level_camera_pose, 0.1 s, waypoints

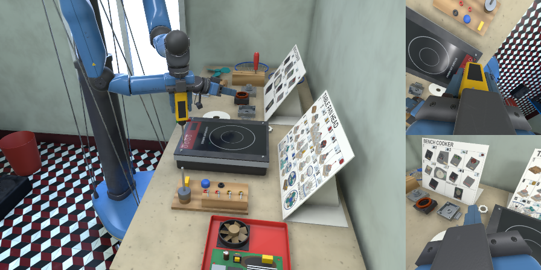R 115 553 1219, 90 36 27, 35 -20 -91, 0. L -87 481 946, 0 100 0, -98 0 -19, 46. Base. Camera 742, -1 53 85, 100 3 0
R529638555590536527535480409000 L478620486500600500402500481046 B500500500

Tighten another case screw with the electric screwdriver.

L477621486500600500402500481034
